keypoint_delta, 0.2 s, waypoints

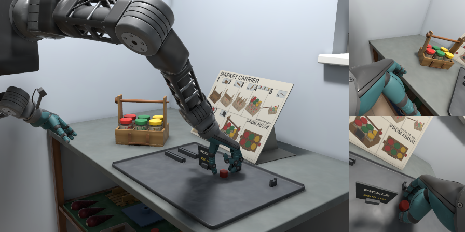R 153 445 1077, -1 100 -1, 96 1 29, 42, tips 14 18 124, 24 75 126, 7 75 126, -10 40 66. L -359 389 1221, 69 72 -3, 11 -15 -98, 96, tips 15 12 123, 21 -106 124, 4 -106 125, -13 -107 122. Base. Camera 474, 0 25 97, 100 0 0

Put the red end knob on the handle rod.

R500504500496500499504500501t500500500r500500500 L500500500 B500500500
